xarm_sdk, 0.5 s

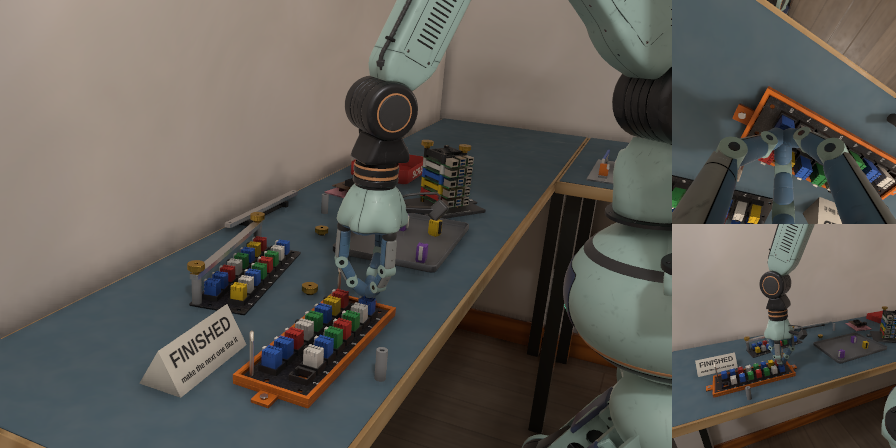R 303 278 55, 0 0 -100, -1 100 0, 0, tips 0 -7 147, 5 2 146, -6 2 146. Base. Camera -42 1105 465, 41 -85 -34, -89 -45 5
arm.set_servo_cartesian([303.4, 277.6, 55.3, 179.9, 0.3, -179.2])
arm.set_gripper_position(0)
arm.move_thumb(0.0, -7.1, 146.8)
arm.move_index(4.7, 2.2, 146.1)
arm.move_middle(-5.7, 2.3, 145.6)
base.move(0.0, 0.0, 0.0)

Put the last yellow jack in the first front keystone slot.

arm.set_servo_cartesian([311.0, 179.9, 95.0, 179.7, 0.4, -184.0])
arm.set_gripper_position(165)
arm.move_thumb(0.0, -21.7, 146.4)
arm.move_index(18.3, 10.7, 146.4)
arm.move_middle(-18.3, 10.8, 146.0)
